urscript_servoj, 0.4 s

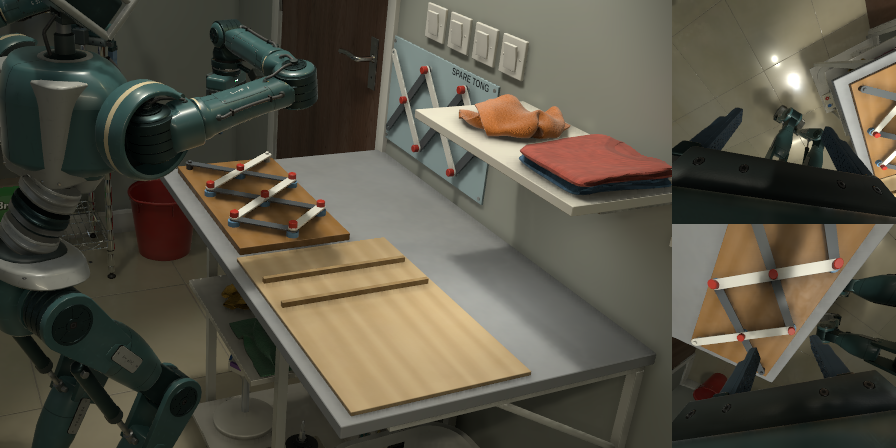R joints 101 18 -87 94 100 -95 147, 432 -17 200, 1 0 -100, -94 -34 -1, 70. L joints 126 81 -100 120 -72 109 -113, 330 358 253, 0 0 -100, 42 -91 0, 110. Torso joints 323. Base. Camera -916 -1443 862, 71 57 -42, 65 -76 7
servoj([1.7617, 0.3100, -1.5192, 1.6443, 1.7535, -1.6606, 2.5682]) # right
rq_move(93) # right
servoj([2.2033, 1.4083, -1.7442, 2.0925, -1.2488, 1.9062, -1.9742]) # left
rq_move(0) # left
set_torso([0.323])
set_base([0.000, 0.000, 0.0000])

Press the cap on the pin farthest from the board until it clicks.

servoj([1.7634, 0.3094, -1.5191, 1.6461, 1.7613, -1.6705, 2.5720]) # right
